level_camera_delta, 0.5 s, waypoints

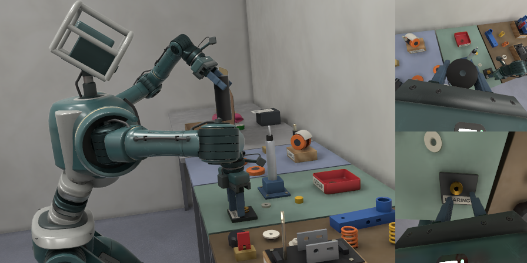R 60 511 1221, 0 100 0, 39 0 -92, 40. L 76 181 1522, 66 70 -25, -35 0 -94, 52. Base. Camera 539, -2 21 98, 99 11 0

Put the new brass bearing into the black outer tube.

R521476513500500500500 L499497500500500500490
